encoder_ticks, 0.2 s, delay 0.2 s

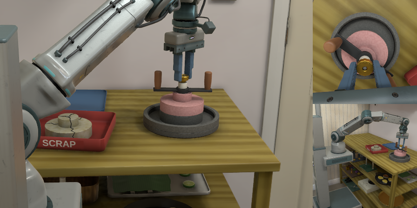R joints 63 52 52 66 -39 79 -56, 556 -391 143, 0 0 -100, -64 77 0, 30. Torso joints 491. Base. Camera -789 -176 519, 94 -10 -32, -10 -99 2
2768,2643,2637,2794,1600,2944,1407,30,491,0,0,2048

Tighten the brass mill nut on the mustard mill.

2724,2604,2520,2797,1701,2908,1955,0,492,0,0,2048
